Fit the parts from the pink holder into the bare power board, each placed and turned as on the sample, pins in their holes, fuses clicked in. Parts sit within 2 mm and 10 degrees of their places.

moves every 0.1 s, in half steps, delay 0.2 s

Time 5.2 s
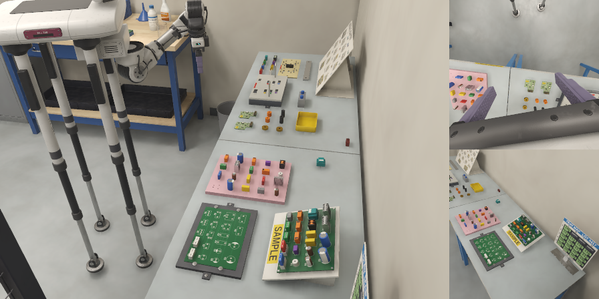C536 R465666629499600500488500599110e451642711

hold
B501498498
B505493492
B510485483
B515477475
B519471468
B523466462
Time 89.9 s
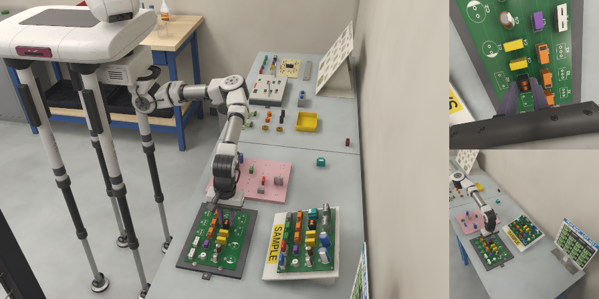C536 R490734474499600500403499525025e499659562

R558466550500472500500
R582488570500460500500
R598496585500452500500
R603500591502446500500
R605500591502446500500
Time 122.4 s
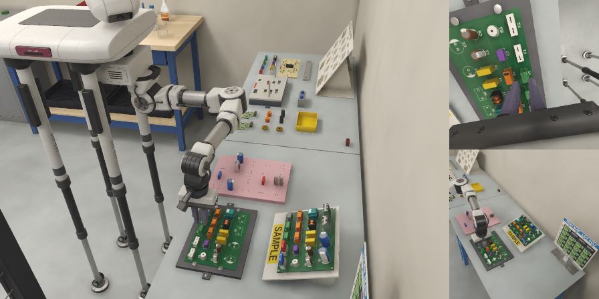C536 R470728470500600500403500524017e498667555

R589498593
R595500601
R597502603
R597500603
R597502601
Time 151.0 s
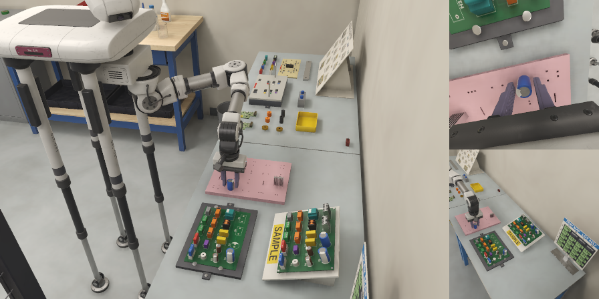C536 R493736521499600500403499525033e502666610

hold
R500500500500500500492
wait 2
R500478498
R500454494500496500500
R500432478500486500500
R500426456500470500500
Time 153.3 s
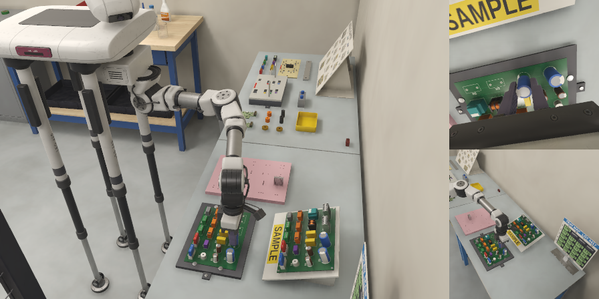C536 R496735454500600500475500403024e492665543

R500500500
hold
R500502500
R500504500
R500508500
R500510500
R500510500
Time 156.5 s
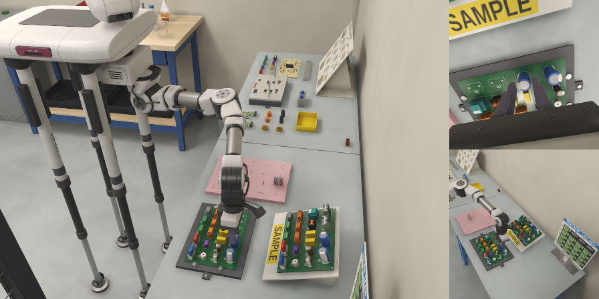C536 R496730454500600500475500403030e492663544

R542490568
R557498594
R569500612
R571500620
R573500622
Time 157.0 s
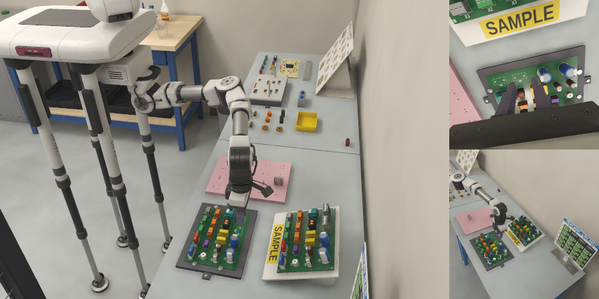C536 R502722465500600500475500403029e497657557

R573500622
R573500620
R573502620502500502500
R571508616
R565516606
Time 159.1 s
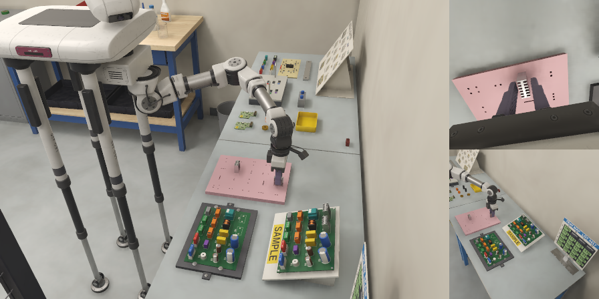C536 R537736525499600500475500403026e502662605

hold
R502500500
hold
hold
hold
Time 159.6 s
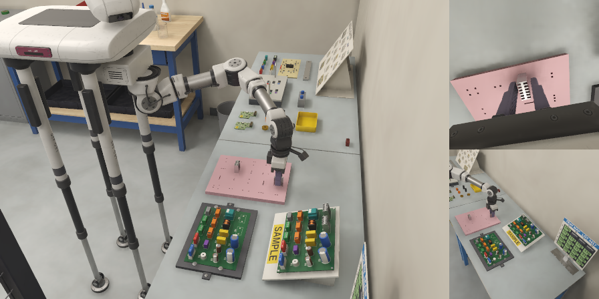C536 R537736525499600500475500403026e502662605

hold
hold
R498478500
R496454496500502500500
R486430482500514500500
R474424464500530500500
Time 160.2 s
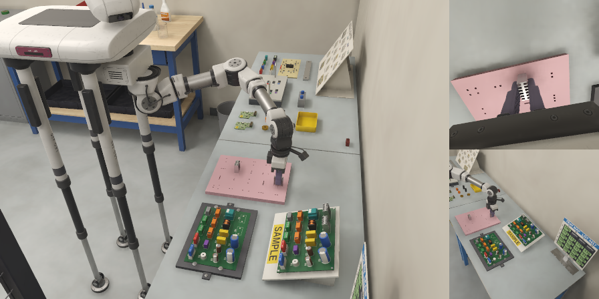C536 R537736525499600500475500403016e502662605

R454442434500554500500
R437468408500574500500
R425490392502588500500
R421498386500594500500
R419500384500596500500
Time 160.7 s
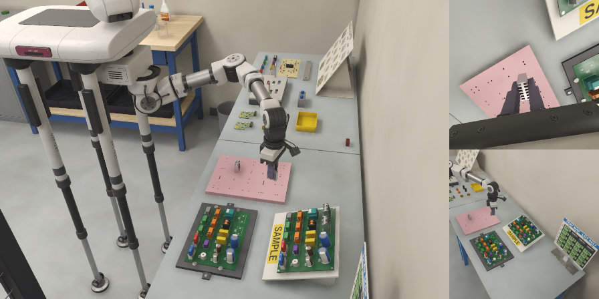C536 R530721515499600500449499414016e502656597

R419502384500596500500
R423514386500592500500
R429532396500584500500
R446550422498566500500
R464560448498544500500
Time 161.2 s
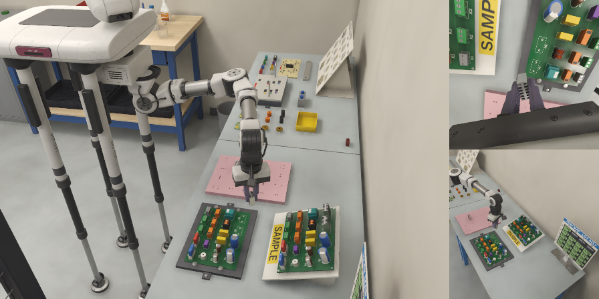C536 R508721482500600501401500489016e501659570

R482556474498522500500
R492542490500508500500
R500522500
hold
hold
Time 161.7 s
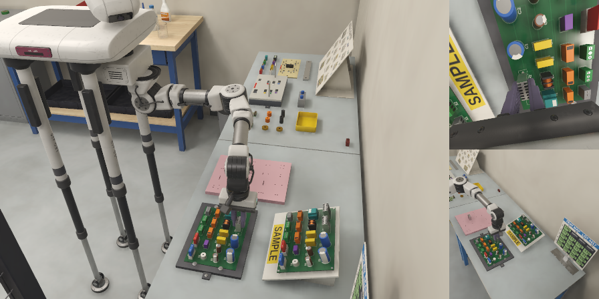C536 R500734469500600501403500525016e499667558

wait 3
R500500500
R500502498
R500506498
R500510500
R500510500
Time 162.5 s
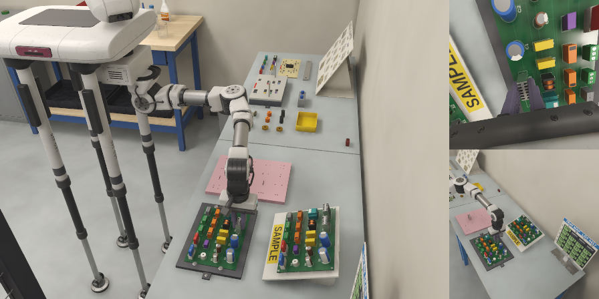C536 R500735469500600501403500524016e499668558

R500508500
hold
hold
R500502500500500500515
R500502500500500500505
hold
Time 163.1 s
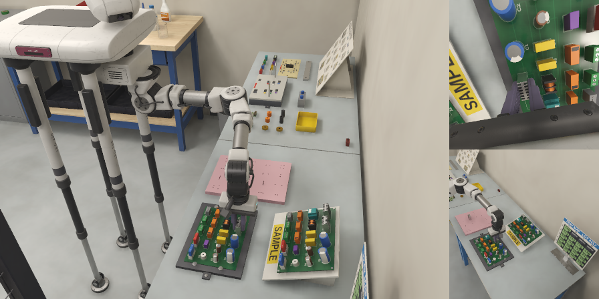C536 R500737469500600501403500524016e499669558

R500500500
hold
hold
hold
hold
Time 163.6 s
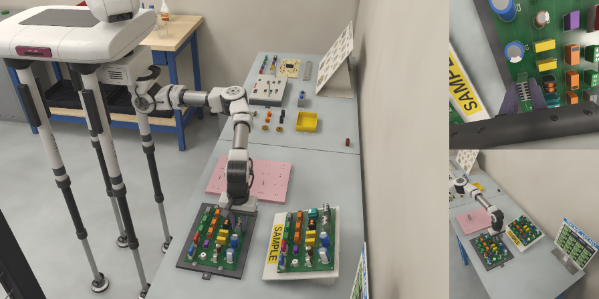C536 R500737469500600501403500524021e499669558

R500478500
R500452502
R500430508
R500426518500500500505
R500444544
R500470576e518484572
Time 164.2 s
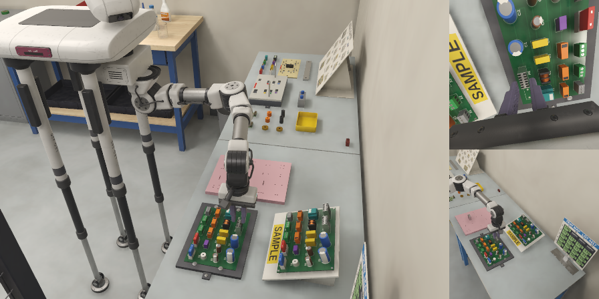C536 R500727470500600501403500524021e499665559

R503490608e523496608
R503498626e519496624
R501500636e509492634
R501502638
R501502640
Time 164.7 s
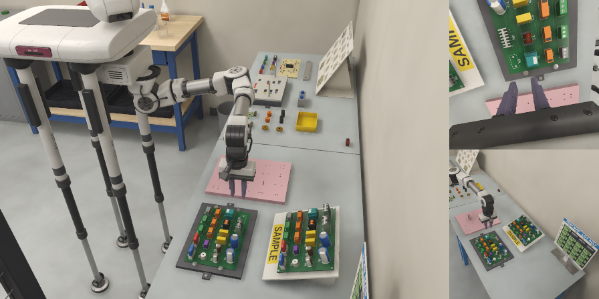C536 R500721491500600500403500524026e503660580

R501502640
R501510638
R501520634
R501532618
R501538596500500502500
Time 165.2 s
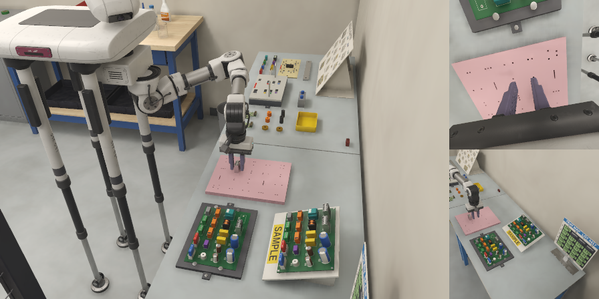C536 R500722530500600500403500524026e499659616

R502536562
R502526532
R500514512
hold
hold
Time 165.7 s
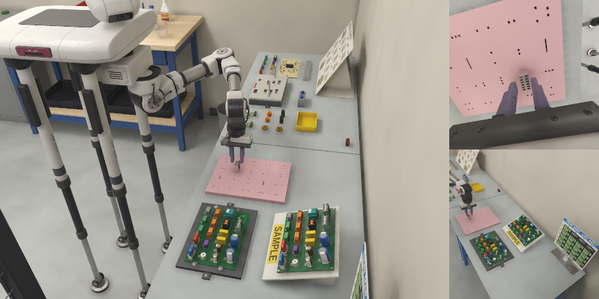C536 R500729548499600500403499525026e490663636

hold
R500512500
R500522500
R500528500
R500526500
R500518500
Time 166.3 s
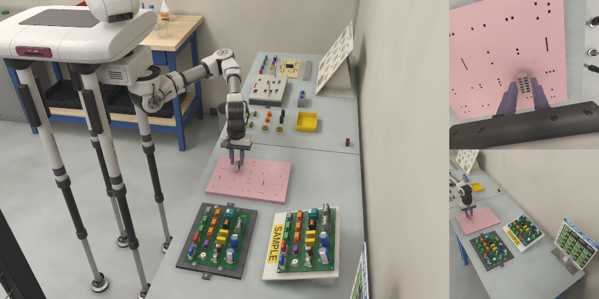C536 R500733548499600500403499524026e490664637

R500510500500500500483
R500506500
hold
R500502498
hold
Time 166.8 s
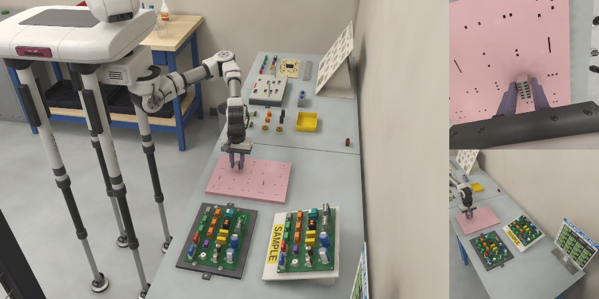C536 R500736548499600500403499524026e490666636

hold
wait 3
R500478500
R500454496
R500432480
R502426456
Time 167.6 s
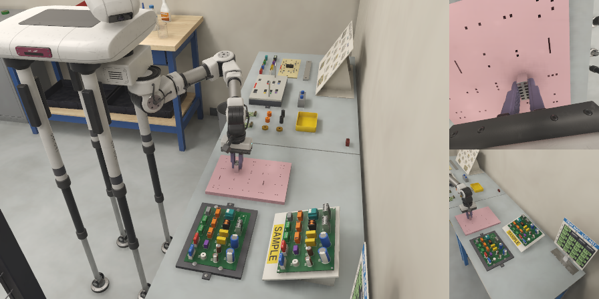C536 R500735548499600500403499524016e490666636

R504444422
R505468392
R505488372
R505496364e541504366
R505500360
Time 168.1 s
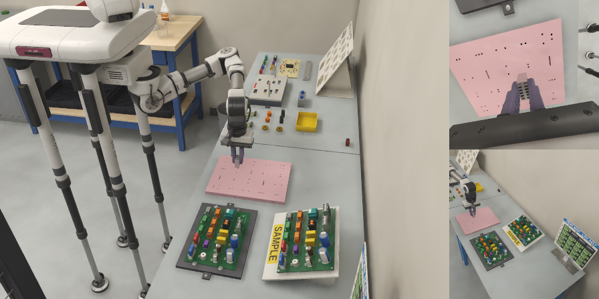C536 R501720533499600500403499524016e496658622

R505504360
R507516366
R507532378
R505550406
R504562438
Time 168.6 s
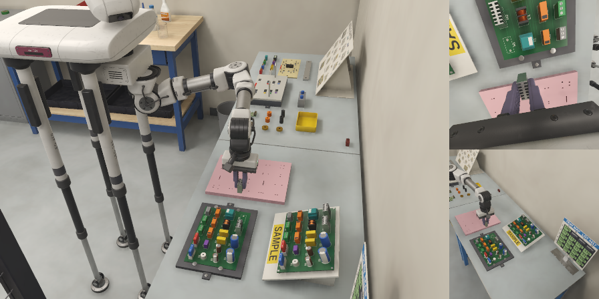C536 R502721498499600501403499524016e503660587

R504558470
R502544490
R502524498
hold
hold
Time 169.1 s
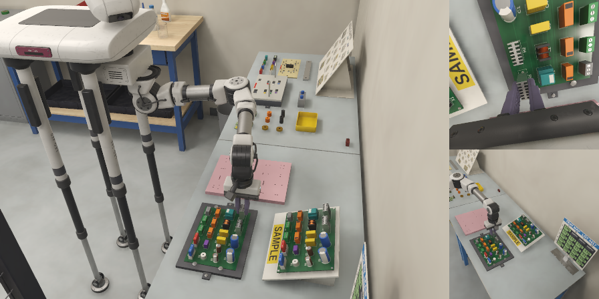C536 R503734483499600501403499524016e503667572

hold
R500502502
hold
R498506502
R500510500
R500512500
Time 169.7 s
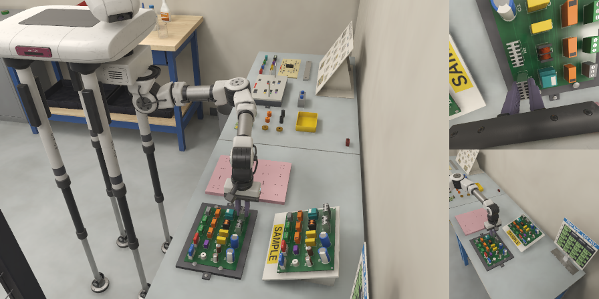C536 R503735483499600500403499524016e503667572

hold
R500502500
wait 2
R500502500500502500514
R500502500500502500505
R500502500500500500500
hold
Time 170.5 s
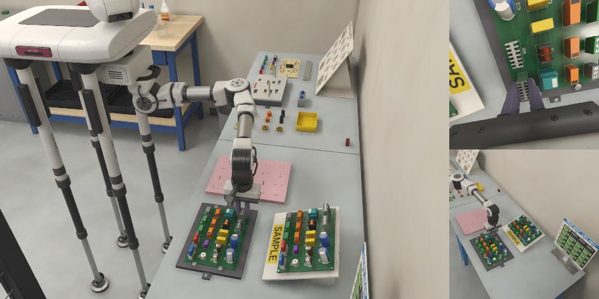C536 R503737483499600500403499525016e503668572

hold
hold
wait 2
R500484500
R500466500
R498440502
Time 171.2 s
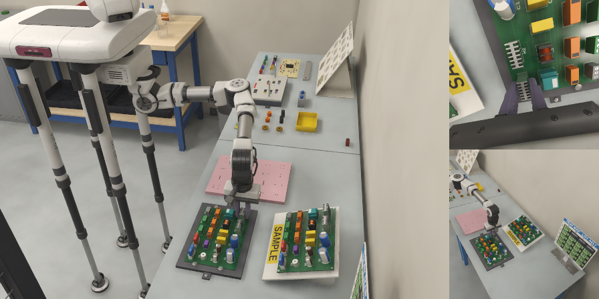C536 R503737483499600500403499525021e503668572

R494422506
R476408522
R456406544
R440414564
R432430570
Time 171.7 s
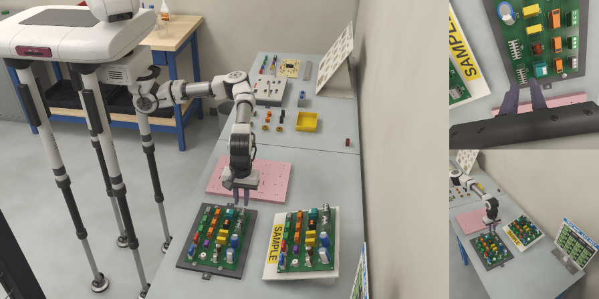C536 R501721485500600500403500525021e502660574

R446456556
R468478534
R486494514
hold
hold
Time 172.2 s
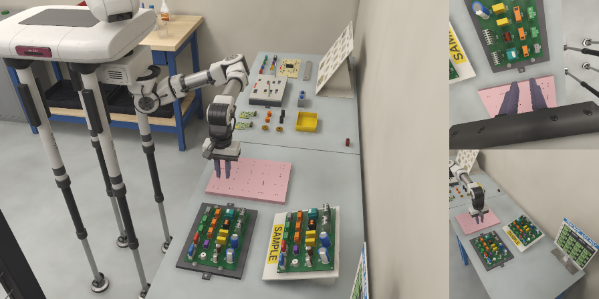C536 R488706498500600500403500525021e501650587

hold
hold
hold
hold
hold
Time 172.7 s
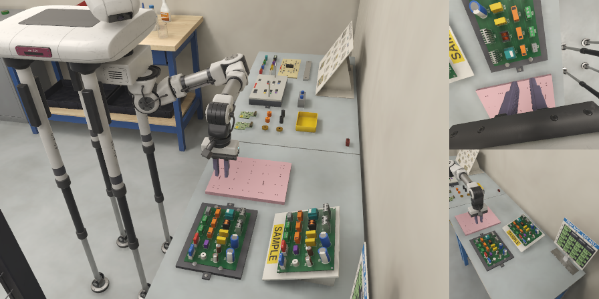C536 R487706499499600500403499525021e501650587

hold
hold
hold
hold
hold
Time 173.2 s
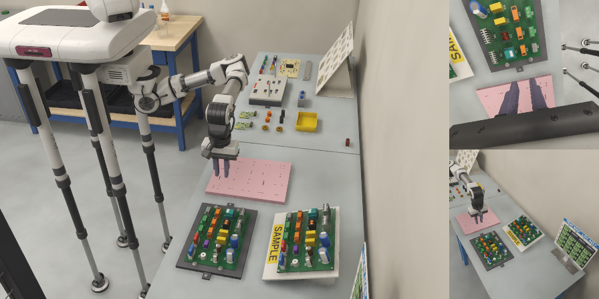C536 R487706499499600500403499525021e501650587

done
